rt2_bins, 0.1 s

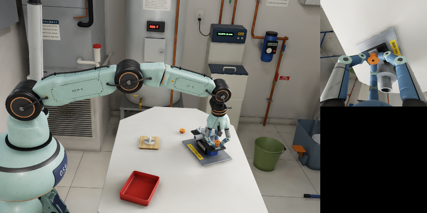R 711 122 95, 11 11 -99, -83 55 -3, 21, tips 0 -19 147, 15 10 146, -16 9 146. Base. Camera 474 -980 807, -1 89 -45, 100 4 5

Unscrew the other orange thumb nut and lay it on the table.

0 128 128 128 124 125 159 244 128 128 128 128 128 128 128 128 128 128 128 128
